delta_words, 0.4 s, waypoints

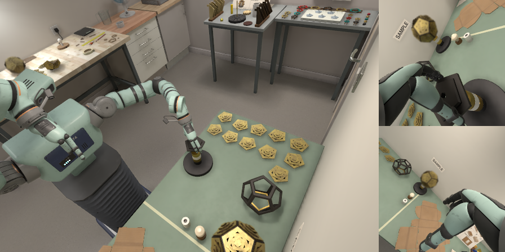R -407 427 354, 0 100 0, 80 0 -60, 61, tips 13 -11 103, 13 89 104, 5 37 62. L -103 760 587, 7 100 2, -44 1 90, 81, tips 13 11 103, 18 -81 105, 3 -88 105. Base. Camera 927, -12 73 68, 99 16 0

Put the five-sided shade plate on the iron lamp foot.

R right 0 tipaway 0 open 1t500500500i501500500m500500500 L left 5 down 23 near 3 tipaway 0 close 13t500491503i499509501m501502500 B500500500
